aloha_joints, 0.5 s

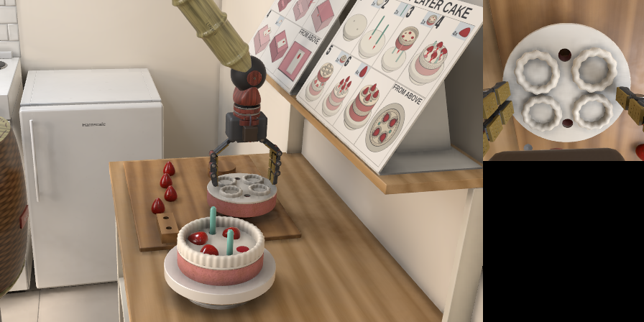R joints -16 43 29 69 1 38 96, 684 194 970, 1 1 -100, -99 -17 -1, 132. Torso joints 421. Base. Camera 551 -1205 1611, 8 92 -38, 100 -7 4
[-0.285, 0.751, 0.505, 1.200, 0.011, 0.670, 1.676, 1.00, 0.421, 0.000, 0.000, 0.000]

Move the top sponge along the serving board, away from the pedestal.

[-0.286, 0.752, 0.505, 1.200, 0.009, 0.668, 1.677, 0.83, 0.421, 0.000, 0.000, 0.000]
